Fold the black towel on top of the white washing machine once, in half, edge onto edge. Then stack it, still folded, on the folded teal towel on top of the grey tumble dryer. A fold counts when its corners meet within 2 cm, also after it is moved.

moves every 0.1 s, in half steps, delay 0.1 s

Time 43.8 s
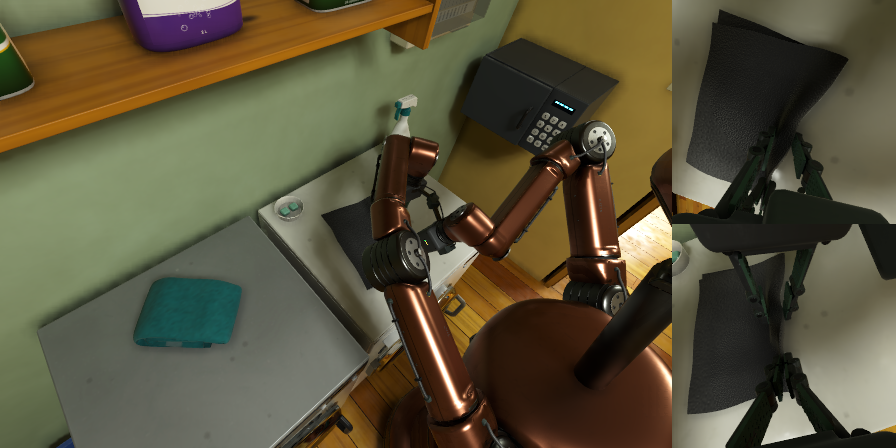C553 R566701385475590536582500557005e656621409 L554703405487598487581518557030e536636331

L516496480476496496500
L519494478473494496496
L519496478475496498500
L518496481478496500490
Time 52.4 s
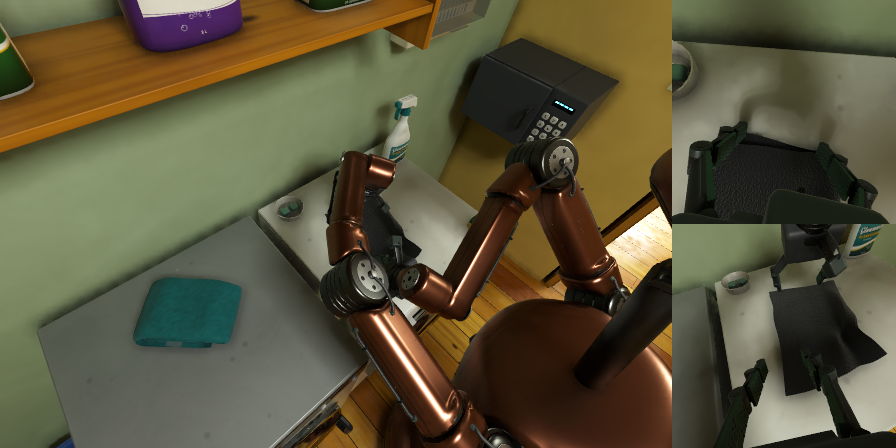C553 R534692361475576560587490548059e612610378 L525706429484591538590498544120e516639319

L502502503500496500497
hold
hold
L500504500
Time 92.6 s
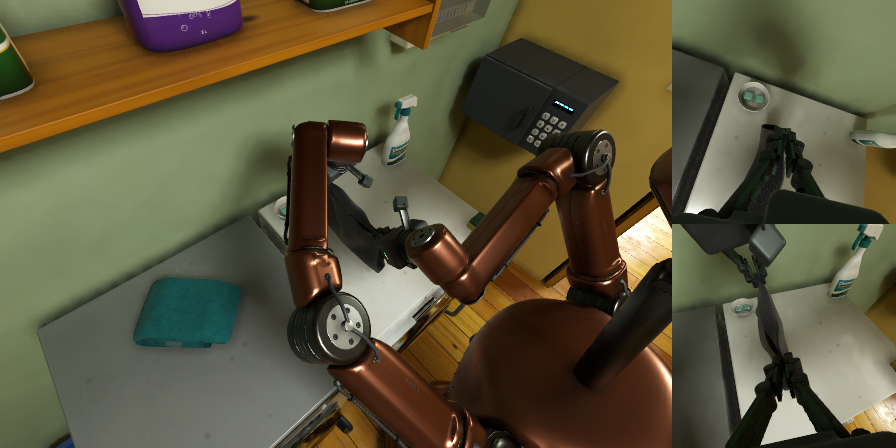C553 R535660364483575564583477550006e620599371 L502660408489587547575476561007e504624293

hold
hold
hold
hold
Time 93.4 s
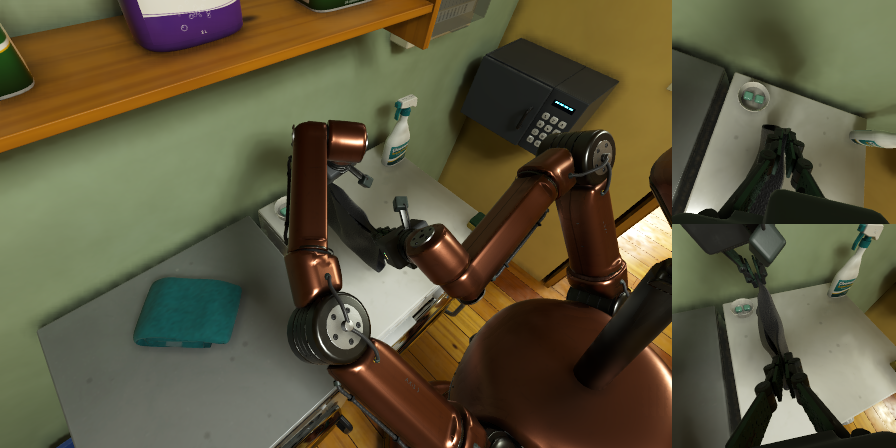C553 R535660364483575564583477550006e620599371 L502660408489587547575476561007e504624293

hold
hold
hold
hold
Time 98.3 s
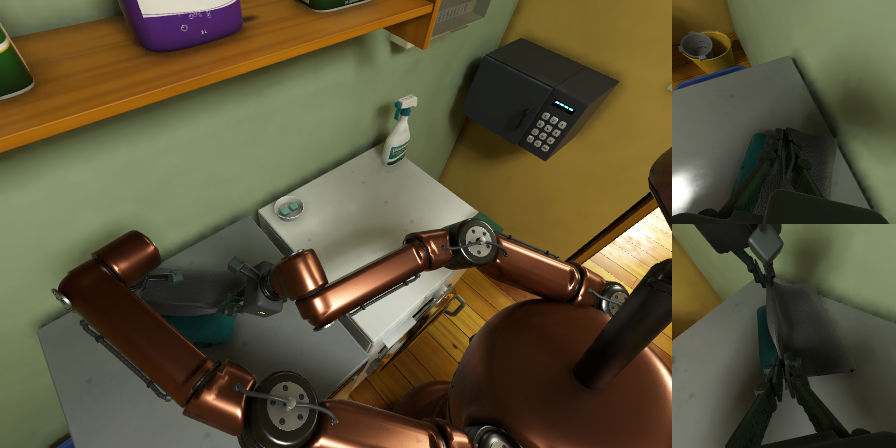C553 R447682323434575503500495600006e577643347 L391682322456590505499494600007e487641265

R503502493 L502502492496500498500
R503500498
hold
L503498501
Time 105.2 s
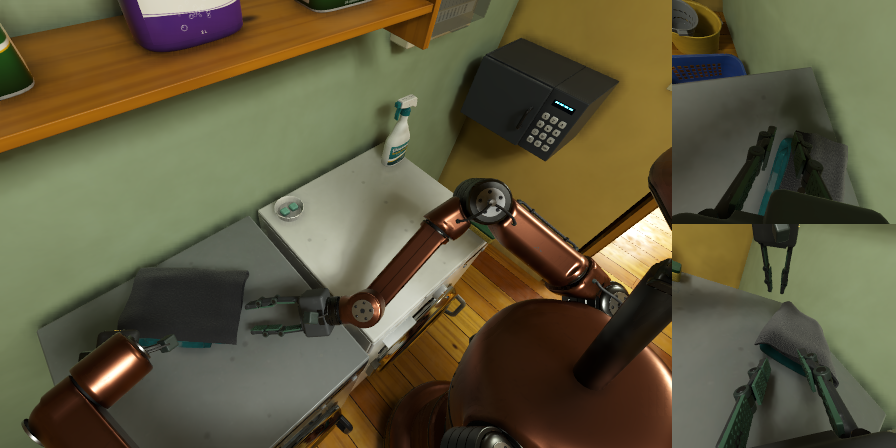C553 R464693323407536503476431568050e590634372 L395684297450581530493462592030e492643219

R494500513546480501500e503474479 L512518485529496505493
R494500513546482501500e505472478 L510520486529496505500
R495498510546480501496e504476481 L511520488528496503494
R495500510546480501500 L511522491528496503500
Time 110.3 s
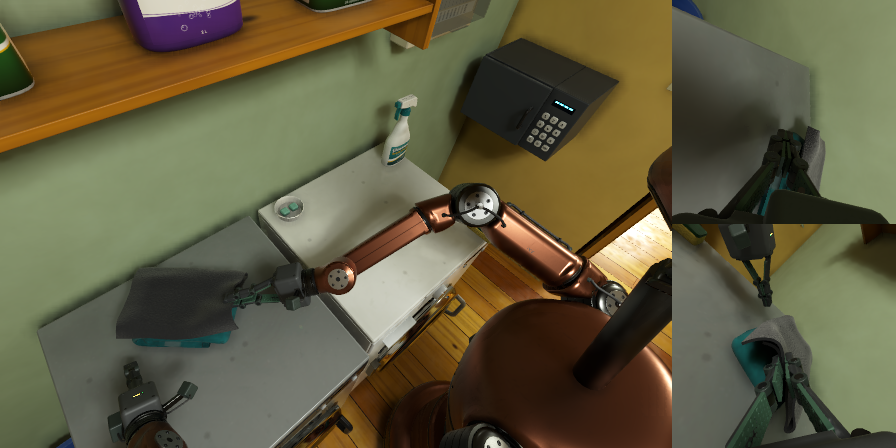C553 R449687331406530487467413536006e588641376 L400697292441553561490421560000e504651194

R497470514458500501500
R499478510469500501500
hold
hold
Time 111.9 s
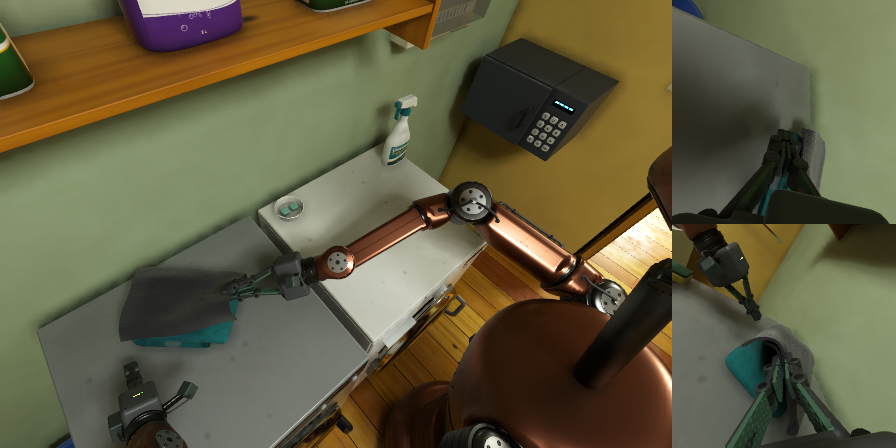C553 R448683333406527480467423554005e590650384 L400697292441553561490421560000e504651194

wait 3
R500494500 L515492505504500499510
R499490498 L529486512509502496517
R498482497 L551476519517502493500
R496478493 L567468526524504489524
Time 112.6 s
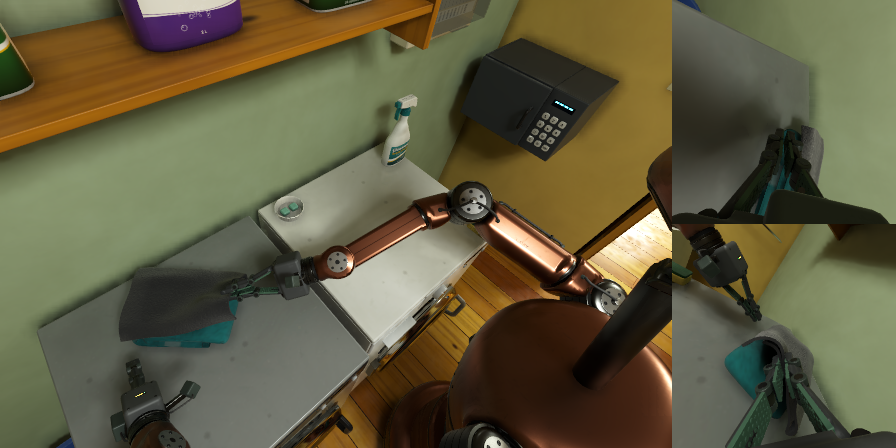C553 R448682333406527480467423554005e590650383 L402697293442552562489419558008e505651193

R494474494 L580462531527504487500
R494474494498500501500 L586458532529504486519
R494472494 L588458533530504487500
R494472494 L586460532530504487513
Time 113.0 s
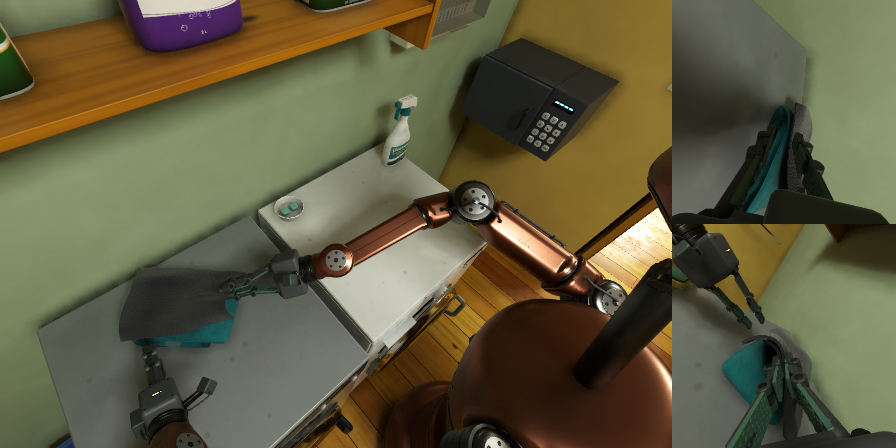C553 R447678332406527480467423555005e589648382 L414691297446547570485413546036e509652188

R495476496 L576464529527504490500
R495480496 L560472523521504491500
L540482514513504494500
hold
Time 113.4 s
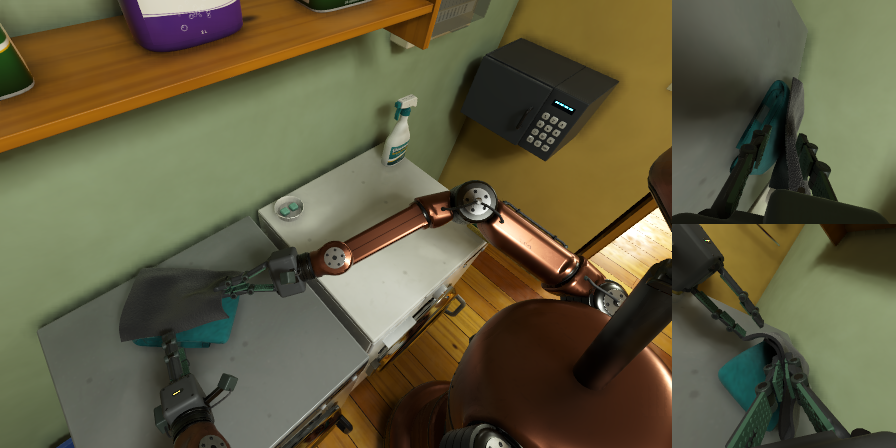C553 R446675332406526480467423555005e589645380 L425686301450540577480408535045e514654184

R502496499 L509494503503502498500
hold
hold
hold
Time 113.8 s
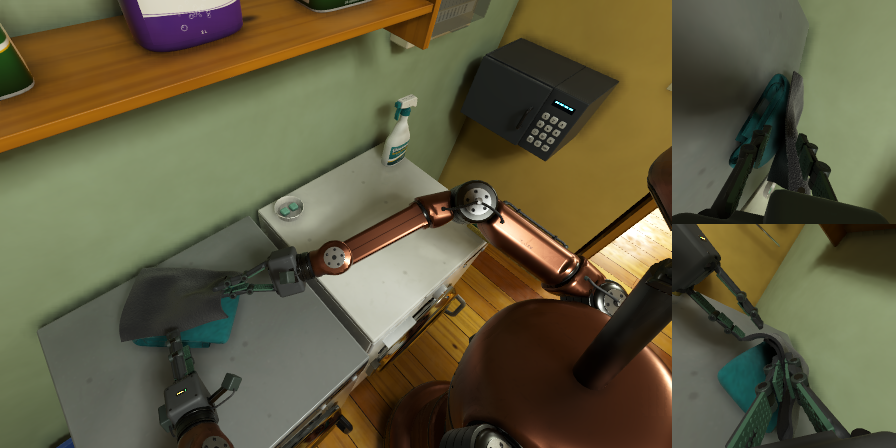C553 R446674331406526480467423555005e589645380 L426685302451539578480408533045e515655183

hold
L497500514
L494500528
L489502545
L486502555
L483502561
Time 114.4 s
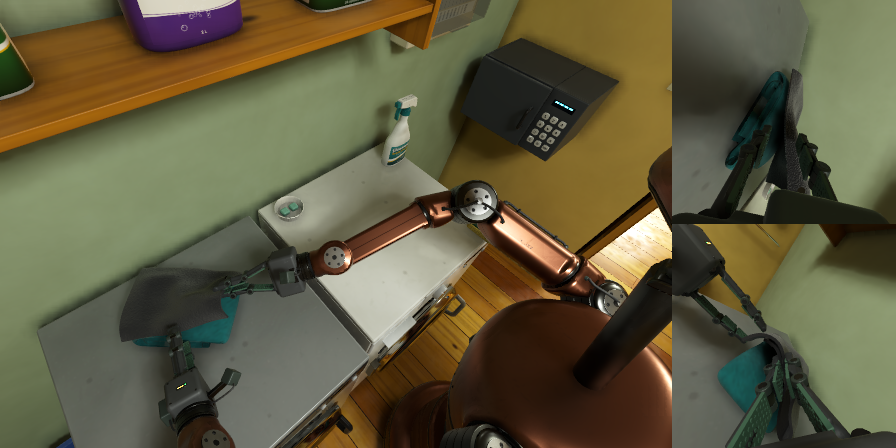C553 R446674331406526480467423555005e589645380 L426686305451539578480408533045e512654185

L483502561
L481500563
L484500563
L483502559
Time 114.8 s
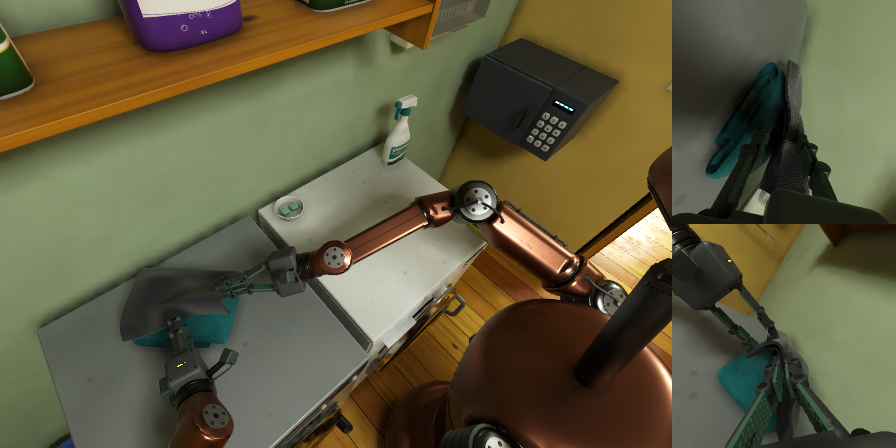C553 R446674331406526480467423555005e589645380 L423686314451539578480408533045e506651192

L486500552
R502498499 L491502534
hold
L500498507
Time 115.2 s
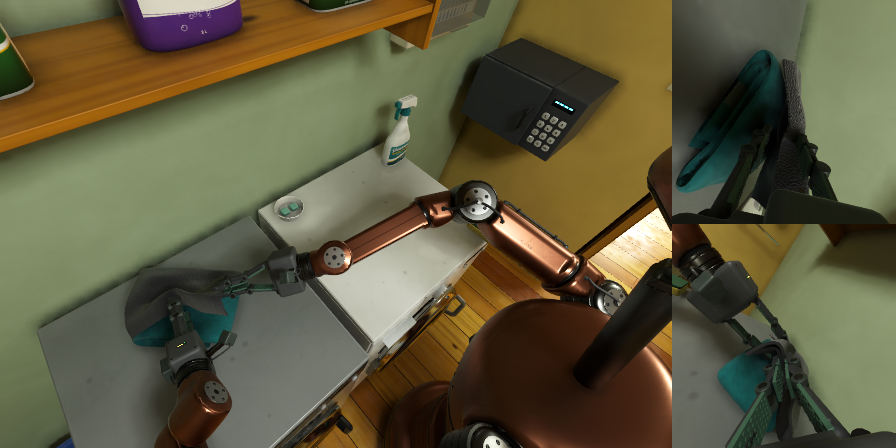C553 R446674332406526480467423555005e589645380 L420686322451539578479408533045e501650198

L501498502500500500483
hold
hold
hold
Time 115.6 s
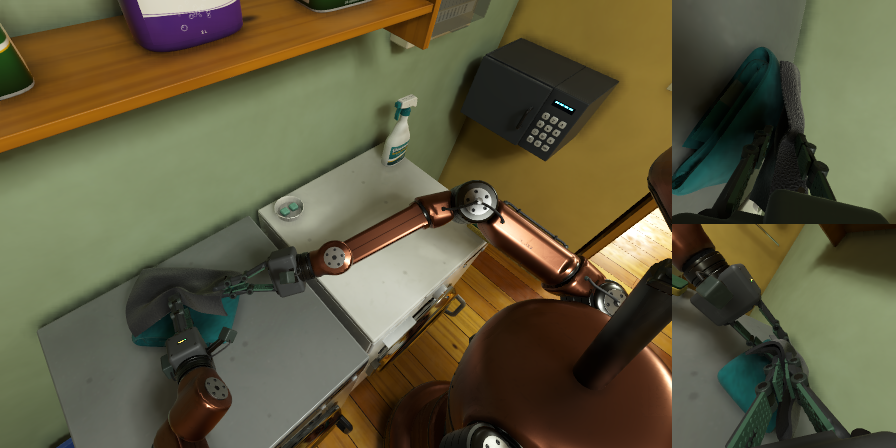C553 R446674331406526480467423555005e589645379 L420686323451539578480408533037e501650199

L500498500500500500497
hold
L500498500500500500490
L502498499500500500490
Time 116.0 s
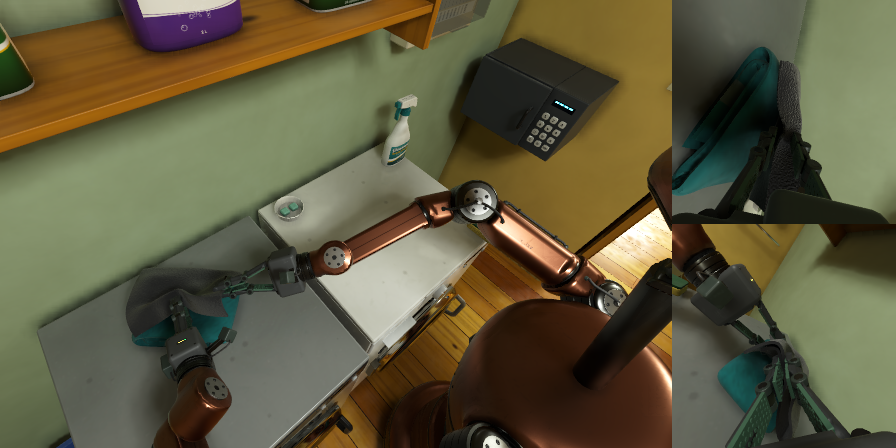C553 R446674331406526480467423555005e589645379 L420686323451539578479408533026e500650199

L502498496500500500490
L503498493500500500492
L502498489500500500492
L502498489500500500495
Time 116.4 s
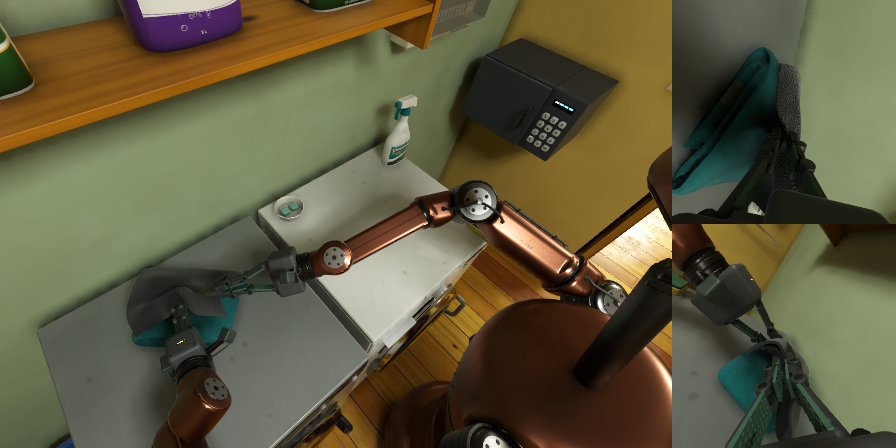C553 R446674331406526480467423555005e589645380 L420686323451539578479408533011e501650199

L502498489
L502498492
L502500492
hold
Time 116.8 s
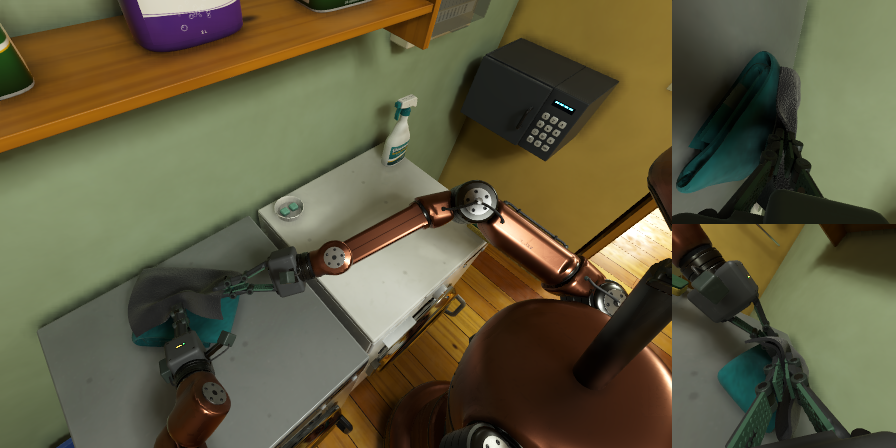C553 R446674331406526480467423555005e589645379 L420686321451539578479408533004e502650198

hold
L502498499
hold
hold
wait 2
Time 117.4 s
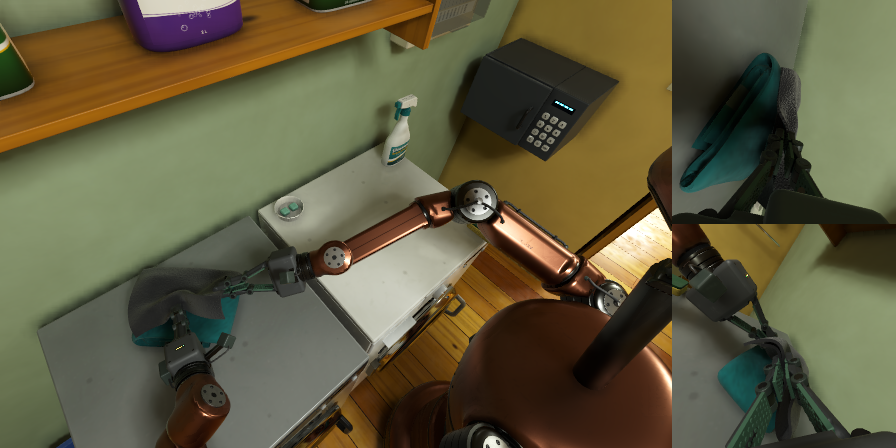C553 R446674331406526480467423555005e589645380 L420686320451539578479408533004e502650197

L502496489
L504494476
L505494461
L507492452
L507492448
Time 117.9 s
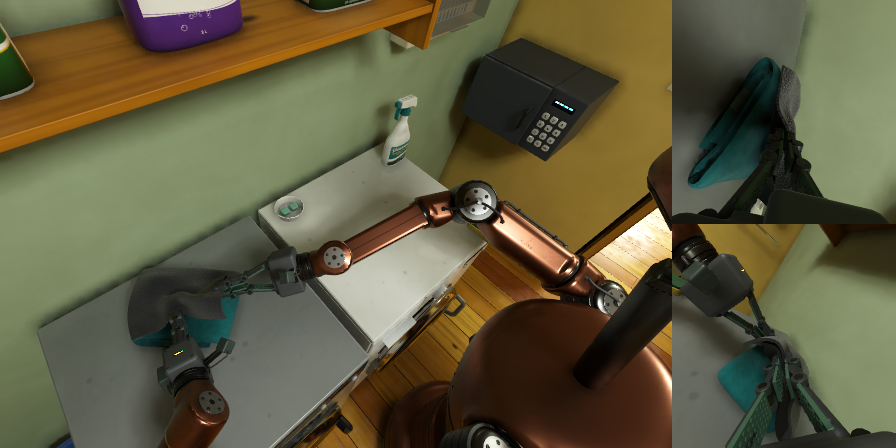C553 R446674331406526480467423555005e589645380 L421686317451539578479408533004e503651195

L507492448e527516465
L506492451498500501500e527516465
L505492456
L504494469
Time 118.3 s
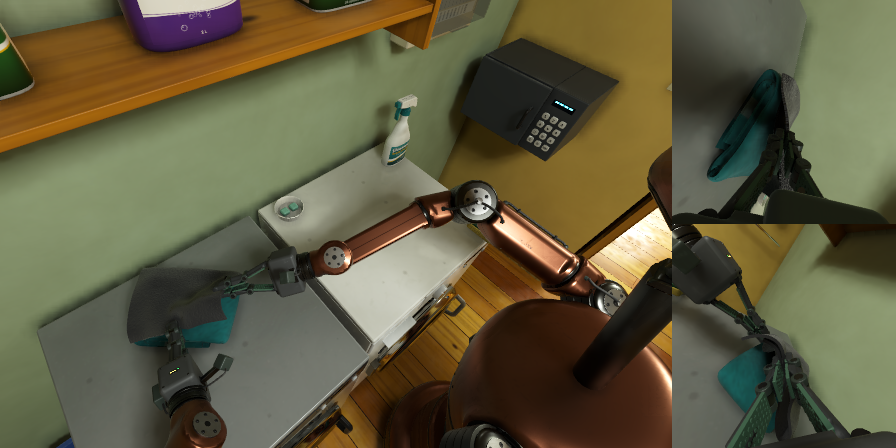C553 R446674331406526480467423555005e589645380 L421685309451539578480408533004e508652190

L503498483500500500500
L503498493
hold
hold
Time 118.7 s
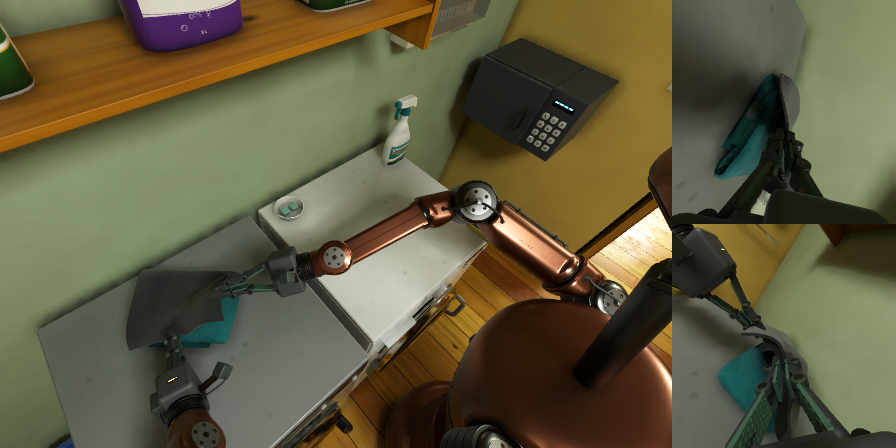C553 R446674331406526480467423555005e589645380 L422685306451539578480408533004e510654187

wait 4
R502496499 L502498499500500500510
R503492498497500499500 L503498498500500500527
R505490497 L505496497
R507488496 L507494496500500500539
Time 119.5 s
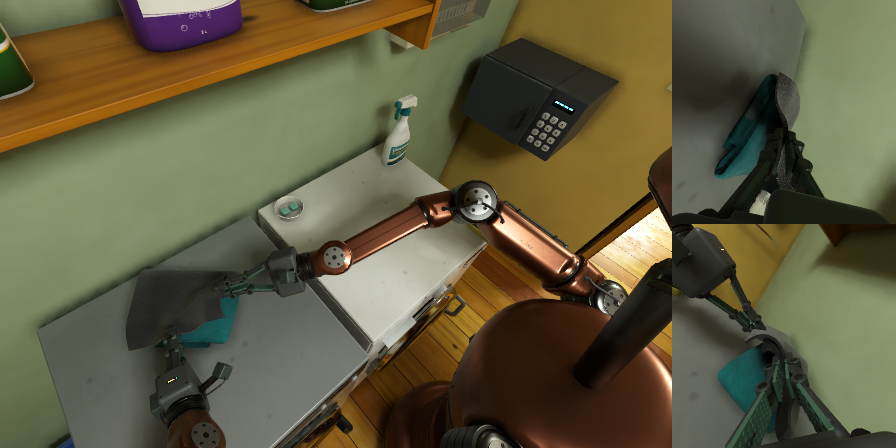C553 R446674331406526480467423555005e589645379 L422685306451539578479408533010e510654187

R506488494497500499500 L508492495
R506488494496502501500 L508492495500500500540
R504488495 L508494495
R506486494 L506494494500500500536
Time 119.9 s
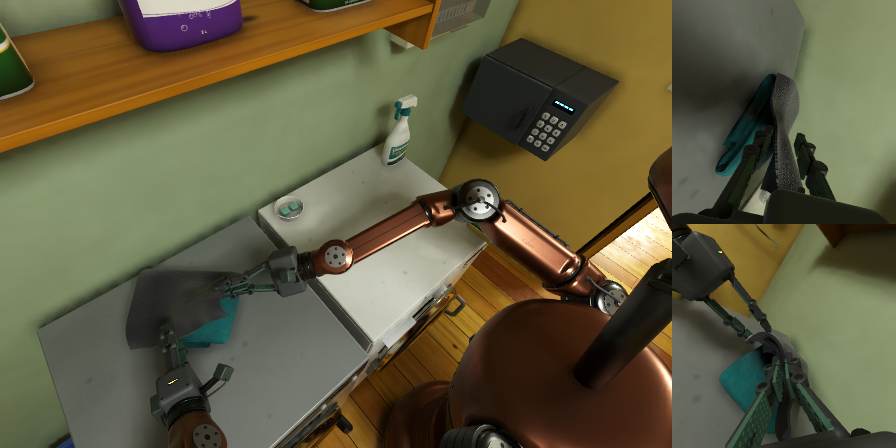C553 R447673330406526480467424556005e589643379 L422684305451539578480408533044e511654186

R505486497496500501500 L507492496
R505488497 L507492496
R505492497
R503494498
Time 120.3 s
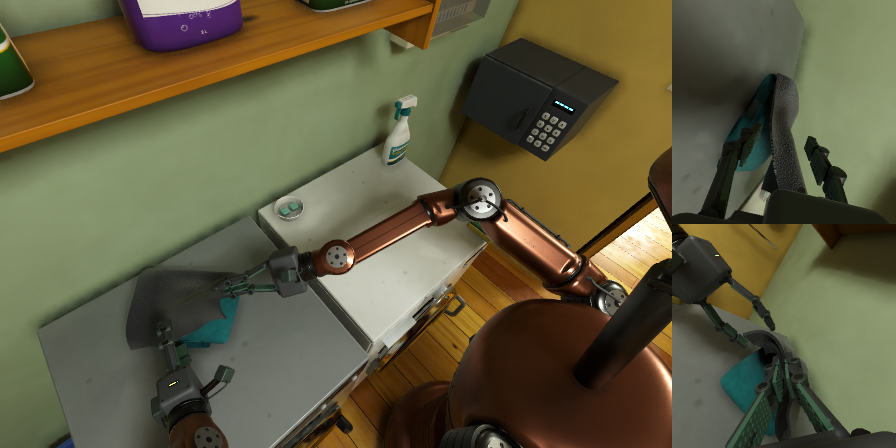C553 R447671330406526480467425558005e590642379 L423683304451539578479408533079e512654185

L502498499
hold
hold
hold
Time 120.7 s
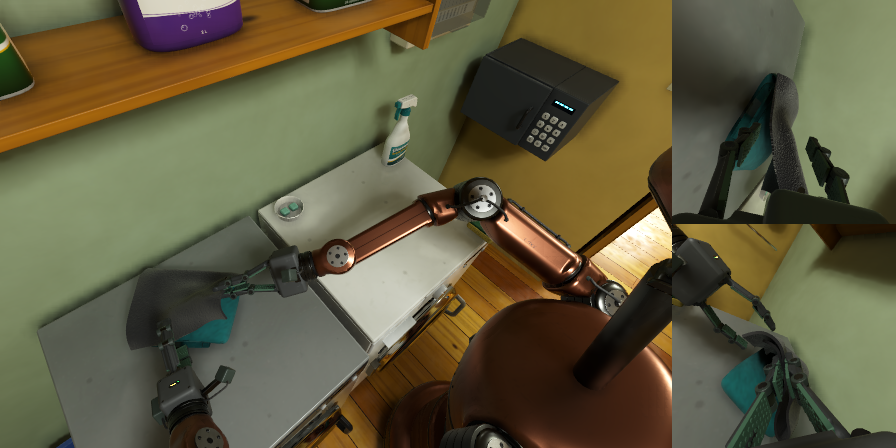C553 R447670329406526479467425558005e590642379 L424683304451539578479408533080e512654185

hold
L501498502
L504498514
L507500529
L506500546
L504502557
L499500560
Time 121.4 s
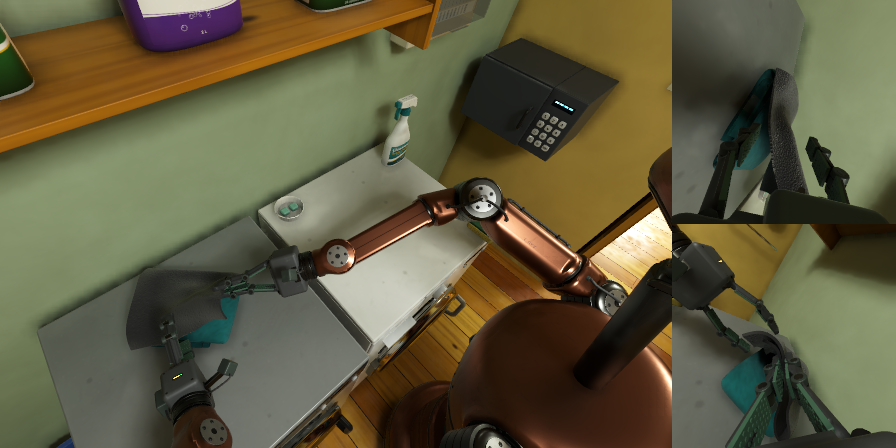C553 R447670329406526479467425558005e590642379 L424683308451539578479408533080e511652187

L492500558
L488498555
L486498552
L487498549
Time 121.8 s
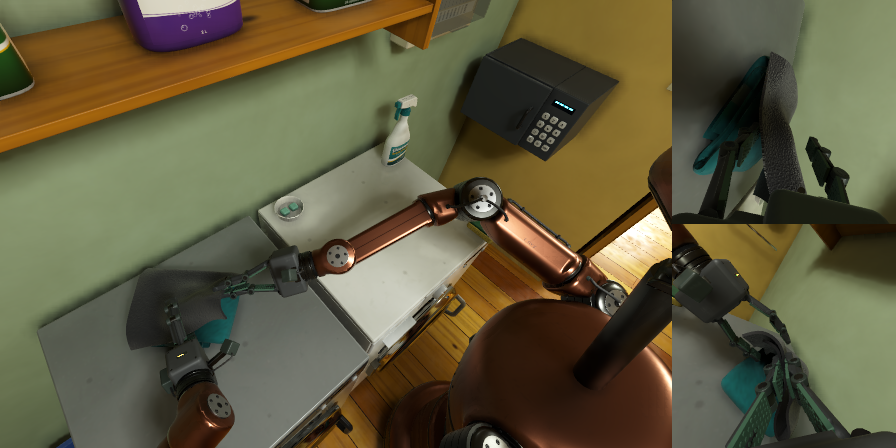C553 R447670329406526479467425558005e590642379 L423683317451539578479408533080e505650193

L488498544
L492498532
L495498518
hold
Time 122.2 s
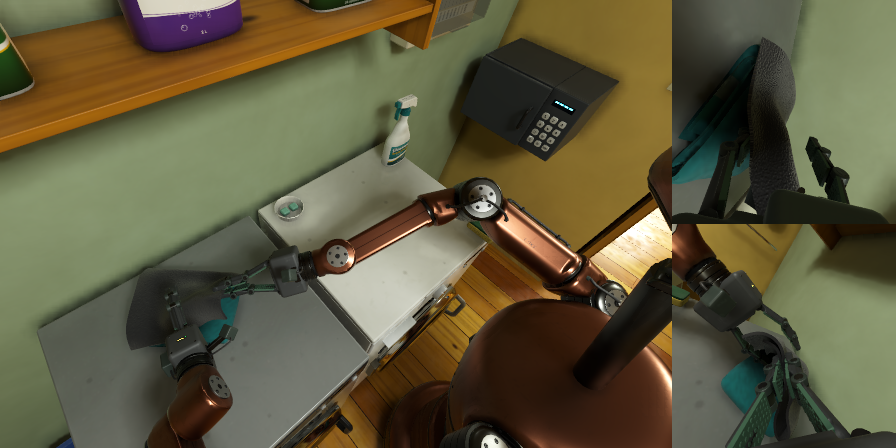C553 R447670329406526479467425558005e590642379 L421683324451539578479408533080e501649199

hold
hold
L501498502500500500482
L503498501502500499465
L502500499
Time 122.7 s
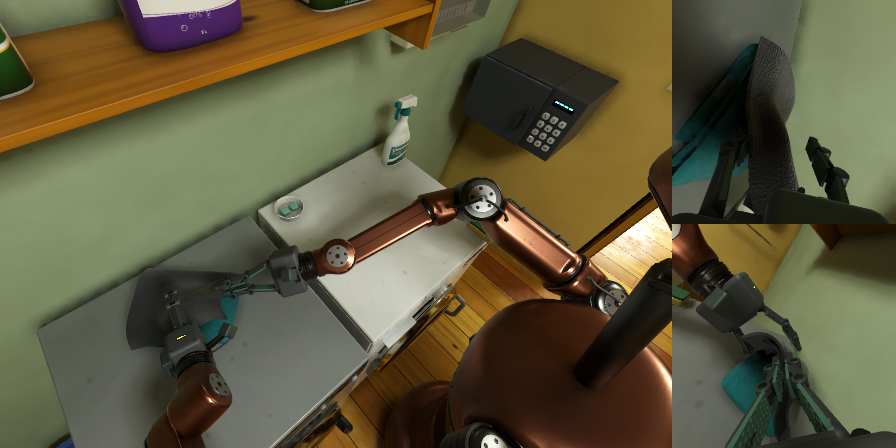C553 R447670329406526479467425558005e590642379 L421683324451539578479408533078e500649199

L502502496500500500460
L503504493500498500464
L503506491500500500460
L503506491500500500464
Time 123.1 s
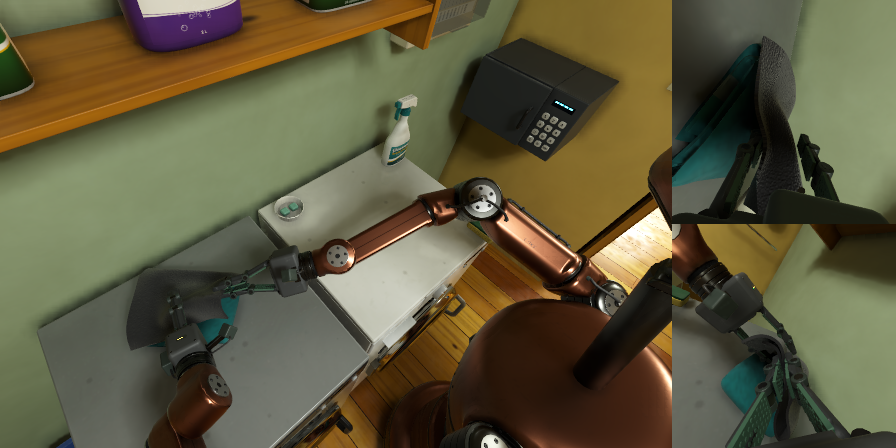C553 R447670329406526479467425558005e590642379 L421683324451539578479408533046e501649199

L504510488500500500490
L504508488501500502490
L504510488500500500490
L504510488500500500490
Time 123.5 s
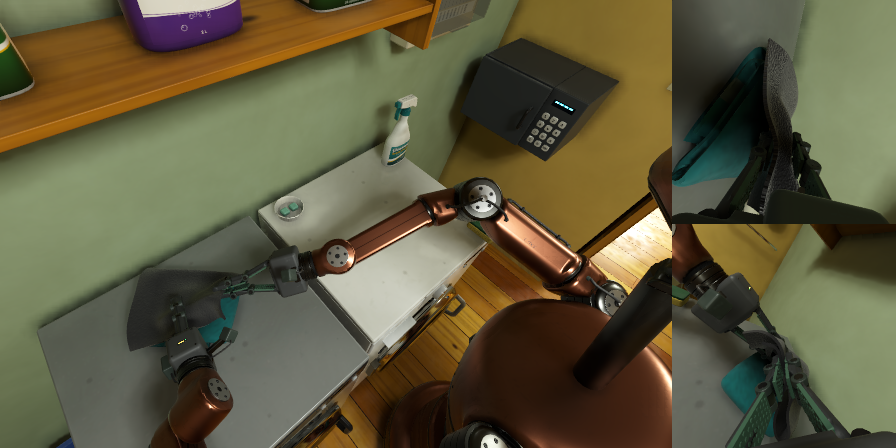C553 R447670329406526479467425558005e590642379 L421685322451539578479408533026e502650198

L503508491500500500490
L503506493500500500492
L502502496500500500492
L501500497500500500494
